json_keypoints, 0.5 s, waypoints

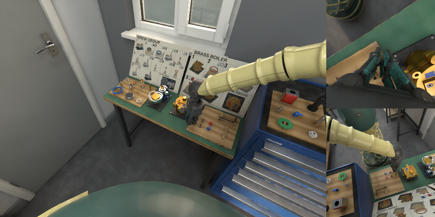R 662 144 784, 0 0 -100, 75 66 0, 8. Camera 120 36 1471, 60 31 -74, 46 -89 0
{"arm": {"points": [661.5, 144.7, 904.5, 651.1, 135.0, 784.5, 672.3, 153.6, 784.5]}}

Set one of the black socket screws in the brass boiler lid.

{"arm": {"points": [665.3, 148.3, 999.7, 657.4, 141.2, 879.7, 672.5, 154.2, 879.6]}}
